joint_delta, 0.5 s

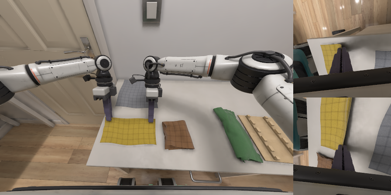R joints 91 10 -104 73 -60 90 -28, 393 -20 826, -47 1 -89, 88 -3 -47, 2. L joints 87 34 -97 85 109 -100 -42, 401 188 826, -47 2 -88, 88 -3 -47, 2. Torso joints 292. Base. Head 0 48. Camera 149 0 1259, 67 0 -74, 0 -100 0

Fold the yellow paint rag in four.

R498498500493503505496520 L499499500496501498498520
